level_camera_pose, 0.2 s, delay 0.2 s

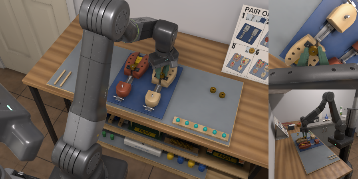R 114 913 817, 0 100 0, -91 0 -42, 24. Base. Camera 993, 0 78 63, 100 0 0
R529728454500600500409500458024 B500500500

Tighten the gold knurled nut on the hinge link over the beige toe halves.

R528728454500600500404500526039
